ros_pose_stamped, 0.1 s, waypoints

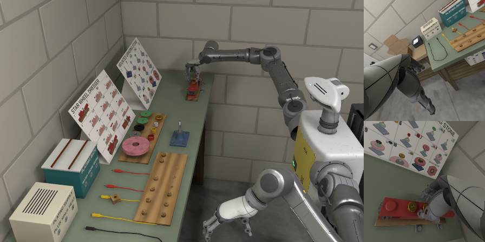R 517 -848 90, -1 0 -100, 82 -57 -1, 30, tips 14 26 135, 25 72 136, 7 72 135, -11 44 71. L 462 400 202, 0 0 -100, -100 0 0, 104, tips 9 10 133, 25 -112 135, 7 -113 135, -11 -113 131. Base. Camera 609 1181 1083, -1 -85 -53, -100 2 0
right_pose: {position: {x: 0.5173, y: -0.8484, z: 0.0895}, orientation: {x: -0.886, y: -0.464, z: 0.003, w: 0.002}}
right_gripper: {position: 0.0300}
right_thumb: {thumb_x: 0.0145, thumb_y: 0.0259, thumb_z: 0.1346}
right_index: {index_x: 0.0255, index_y: 0.0722, index_z: 0.1355}
right_middle: {middle_x: 0.0068, middle_y: 0.0720, middle_z: 0.1355}
right_ring: {ring_x: -0.0106, ring_y: 0.0437, ring_z: 0.0709}
left_pose: {position: {x: 0.4618, y: 0.4004, z: 0.2020}, orientation: {x: 0.707, y: -0.707, z: -0.001, w: 0.001}}
left_gripper: {position: 0.1037}
left_thumb: {thumb_x: 0.0088, thumb_y: 0.0099, thumb_z: 0.1331}
left_index: {index_x: 0.0249, index_y: -0.1125, index_z: 0.1348}
left_middle: {middle_x: 0.0065, middle_y: -0.1125, middle_z: 0.1353}
left_ring: {ring_x: -0.0114, ring_y: -0.1133, ring_z: 0.1313}
base: {forward: 0.0000, left: 0.0000, turn_left: 0.000}

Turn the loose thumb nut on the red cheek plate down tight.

right_pose: {position: {x: 0.4894, y: -0.8482, z: 0.0906}, orientation: {x: -0.886, y: -0.463, z: 0.002, w: -0.001}}
right_gripper: {position: 0.0268}
right_thumb: {thumb_x: 0.0156, thumb_y: 0.0301, thumb_z: 0.1341}
right_index: {index_x: 0.0255, index_y: 0.0722, index_z: 0.1356}
right_middle: {middle_x: 0.0068, middle_y: 0.0723, middle_z: 0.1358}
right_ring: {ring_x: -0.0106, ring_y: 0.0440, ring_z: 0.0705}
left_pose: {position: {x: 0.4611, y: 0.4007, z: 0.2020}, orientation: {x: 0.707, y: -0.707, z: 0.000, w: 0.001}}
base: {forward: 0.0003, left: 0.0001, turn_left: 0.002}
